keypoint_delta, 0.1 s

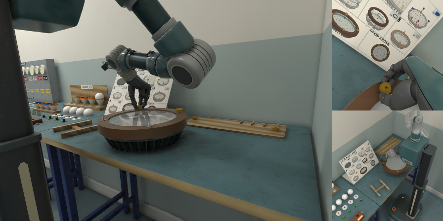R -125 146 819, -1 100 0, 56 1 83, 18, tips 15 30 124, 24 62 126, 6 64 125, -10 43 56, -22 42 51. Base. Camera 249, -1 21 98, 100 5 0

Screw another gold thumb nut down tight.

R498501500504500516498500481t502511497i500495498m500495498r500499500l500500500 B500500500
